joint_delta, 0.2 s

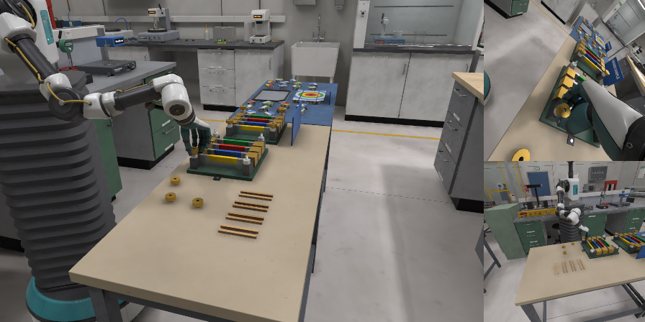R joints 29 28 74 58 -88 -61, 519 -351 932, 0 0 -100, 55 84 0, 23, tips 15 29 124, 22 67 125, 4 67 125, -12 63 121, -27 65 110. Torso joints 459. Base. Camera 448 -1401 1381, 20 88 -43, 97 -23 -1

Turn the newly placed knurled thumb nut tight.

R416499618406607757485t502520493i499486496m500492498r500501500l500500500 B500500500
